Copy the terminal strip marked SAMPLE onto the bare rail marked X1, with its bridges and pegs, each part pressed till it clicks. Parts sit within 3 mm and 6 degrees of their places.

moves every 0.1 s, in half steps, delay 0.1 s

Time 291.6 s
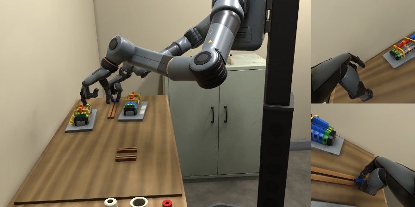C518 R446626639500600499407500536001t517533624i524556626m506544575r487540567e550557668 L444592533500600500599500516046t516497623i527411625m506456574r487460566e539554479

Rt500503499i499491498
Rt501505498i499486496m500500497r500500497
Rt501504499i499489497
Rt501505498m500500497r500500497
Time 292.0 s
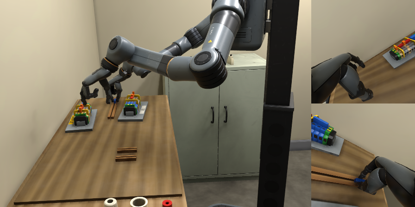C518 R446626639500600499407500536000t517533624i524554626m506544573r487540565e550557668 L444592533500600500599500516046t516497623i527411625m506456574r487460566e539554479

Rt501507498i499491496m500500497r500500497
Rt501508498i499490496m500500497r500500497 L502498500
R502498500t501510497i499488495m500500497r500500497
R502476500t502510497m500500497r500500497
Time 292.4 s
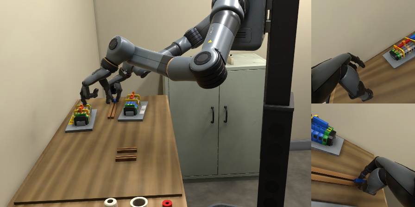C518 R446626639500600499407500536000t516534623i524554625m506544570r487540561e550557668 L444592533500600500599500516046t516497623i527411625m506456574r487460566e539554479

R504448496m500500497e500484524
R512424482500502500500t502508498i499489496m500500497r500501497e502480530
R522412466t502507498i499490496m500500497e502482524
R535418442500504500500t502508498e500490512
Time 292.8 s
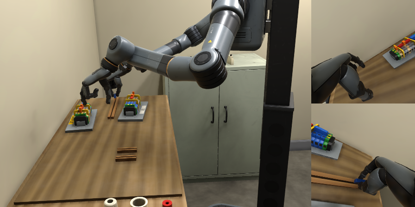C518 R448615637500600499407500537000t516534623i524554625m506544566r487541558e551554673 L444592533500600500599500516046t516497623i527411625m506456574r487460566e539554479

R543432424t502509497i499489495m500501498r500501499
R551454411500506498500t503510497i499488495
R555470405500506498500r500501499
R559488401500506498500i499489496
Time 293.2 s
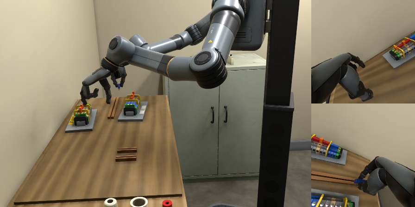C518 R457602621500600499408500540000t516534623i524553625m506545564r487542557e550556670 L444592533500600500599500516046t516497623i527411625m506456574r487460566e539554479

R557500405500506498500
R549518419500506498500t502508498i499490497e494518458
R539534436t502505499i499493498e498514466
R520538464i499494498m500500501r500500502
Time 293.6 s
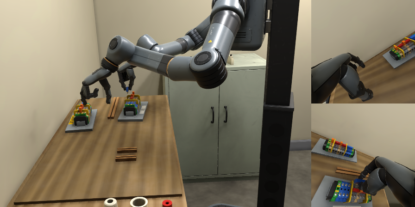C518 R468603602500600499410501544000t516534623i524554626m506545564r486542556e549560662 L444592533500600500599500516046t516497623i527411625m506456574r487460566e539554479

R508536488t502504499m500500502
R500522500500500500500t502505499m500499503r500499503
hold
hold
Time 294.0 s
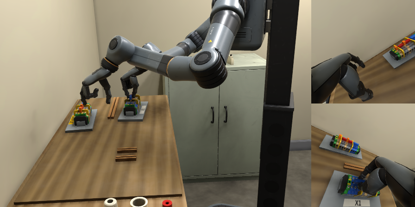C518 R470609599500600499410501544000t516533623i524554626m506544566r487542559e550561660 L444592533500600500599500516046t516497623i527411625m506456574r487460566e539554479

hold
hold
hold
R498502502498500498500
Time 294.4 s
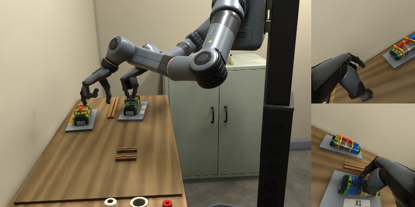C518 R470609599501600499410501544000t517532624i524554626m506544567r487541559e550561660 L444592533500600500599500516046t516497623i527411625m506456574r487460566e539554479

R498504502498500494500
R496506502498500494500
R496506502498500496500
R498510502
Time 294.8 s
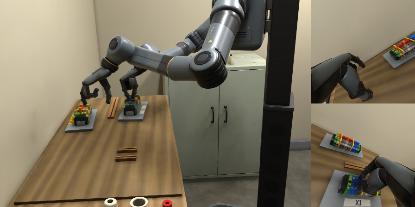C518 R469610600504600498410505544000t517532624i524554626m506544567r487541559e550561660 L444592533500600500599500516046t516497623i527411625m506456574r487460566e539554479

R500510500
hold
hold
hold
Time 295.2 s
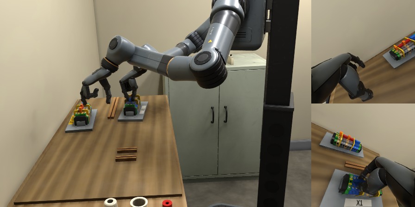C518 R469612599504600498410505544000t517533624i524554626m506544567r487541559e550562659 L444592533500600500599500516046t516497623i527411625m506456574r487460566e539554479

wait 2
R500506502t501503499i500497499
R500508502t500501500i500499500
R502508500t500499500i500501500
R502506500t500498500i500501500
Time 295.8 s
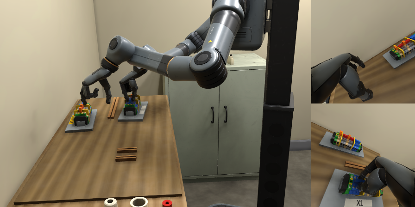C518 R469613600504600498410505544001t516532624i524555626m506544567r487541559e550562659 L444592533500600500599500516046t516497623i527411625m506456574r487460566e539554479

Rt500497500i500502500
R500498500t500497500i500503500
R500490500t500492500i501512499m500500503r500499503
R500482500m500500506r500499505
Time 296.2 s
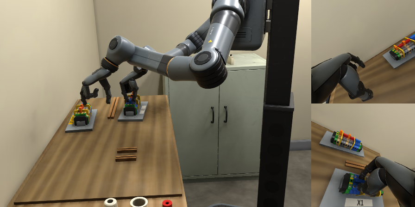C518 R469613600504600498410505544007t516528624i525559626m506544567r487541560e550562659 L444592533500600500599500516046t516497623i527411625m506456574r487460566e539554479

R500478500t501496500m500500506r500499505
R502476500t500501500i500503500m500500505r500500504
R512482496t500502500
R524492494r500500502
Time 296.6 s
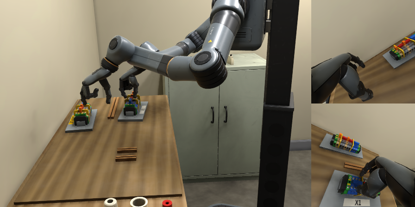C518 R470608599504600498410505544014t517525624i525567625m506544574r487540566e550561660 L444592533500600500599500516046t516497623i527411625m506456574r487460566e539554479

R528498492m500500501
R526500494e506502508
R516506496
R504510498
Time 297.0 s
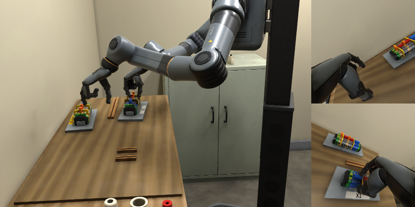C518 R475608598504600498410505544014t517525624i525567625m506543575r487540567e552562661 L444592533500600500599500516046t516497623i527411625m506456574r487460566e539554479

R500512500
R500512500
R502512500
R506518500
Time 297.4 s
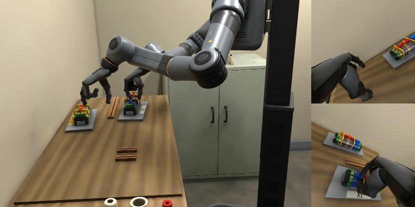C518 R475610598503600498410504544013t517525624i525566625m506543575r487540567e552563661 L444592533500600500599500516046t516497623i527411625m506456574r487460566e539554479

R506522498
R506526498
hold
hold
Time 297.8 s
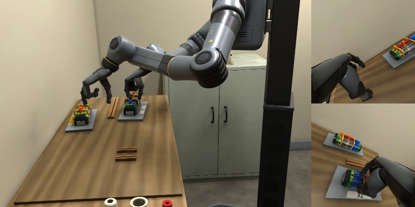C518 R475610598501600498410502544014t517525624i525568625m506543575r487540567e553563661 L445592533499600500599501516046t516497623i527411625m506456574r487460566e539554479

R504526500
hold
R504524500t500497500i500504501
R506514500t500491500i501511501
R506500500t500486500i502518500
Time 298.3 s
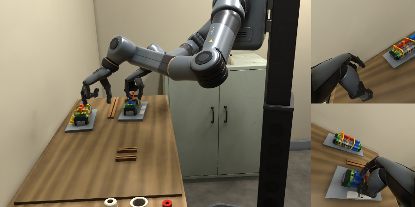C518 R476610598502600497410503544017t517522624i526569625m506543575r487540567e553563661 L445592533499600500599501516046t516497623i527411625m506456574r487460566e539554479

R504472500500498494500t500486500i502522500
R506442504500494496500i502520499
R526424508500484498500i500504500e498482534
R546422517502474500500i499496500e509482554 L502498502
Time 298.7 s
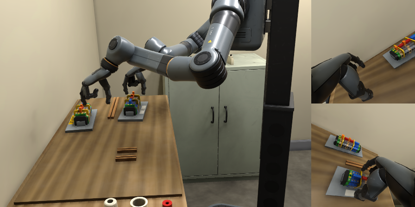C518 R478600598504600498408505539042t517509624i528591624m506543575r487540567e552562665 L444592533500600500599500516046t516497623i527411625m506456574r487460566e540554479

R560438521502468502500i499493501e523486562
R564456521500466502500
R564472521500464500500i500498500
R562480519500462500500
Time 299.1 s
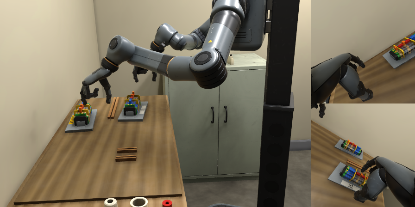C518 R491590603503600499401503515039t516508624i527584625m506543575r487540567e559559678 L444592533500600500599500516046t516497623i527411625m506456574r487460566e539554479

R562488519500464500500
R564494519500464500500
R564500519500464500500
R558504519500466502500e553474553
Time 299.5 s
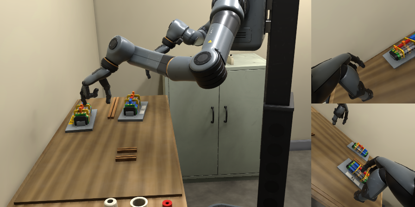C518 R505588607501600500401501488039t516508624i527584625m506543575r487540567e571556690 L444592533500600500599500516046t516497623i527411625m506456574r487460566e539554479

R546510515500474502500
R532514510500482500500
R516512504
hold
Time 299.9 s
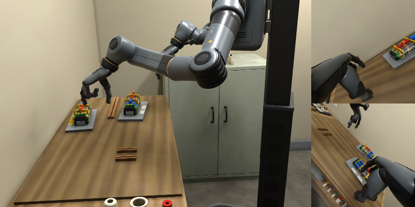C518 R512590610500600500403500474039t516508624i527584625m506543575r487540567e578553696 L444592533500600500599500516046t516497623i527411625m506456574r487460566e539554479

hold
hold
hold
hold
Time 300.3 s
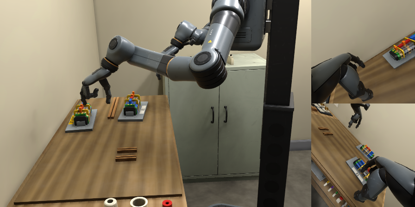C518 R512590609501600500403501474039t516508624i527584625m506543575r487540567e578553696 L444592533500600500599500516046t516497623i527411625m506456574r487460566e539554479

hold
hold
hold
hold
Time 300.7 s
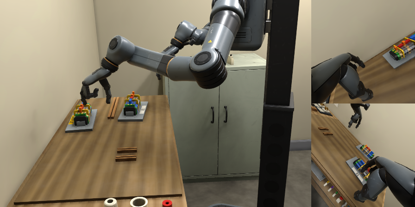C518 R512590609501600500403501474039t516508624i527584625m506543575r487540567e578553696 L444592533500600500599500516046t516497623i527411625m506456574r487460566e539554479

hold
hold
hold
hold
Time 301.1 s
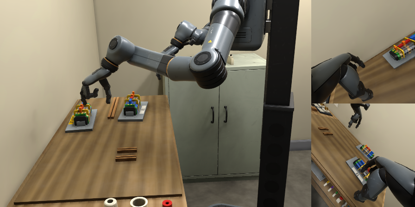C518 R512590609501600500403501474039t516508624i527584625m506543575r487540567e578553696 L444592533500600500599500516046t516497623i527411625m506456574r487460566e539554479

done
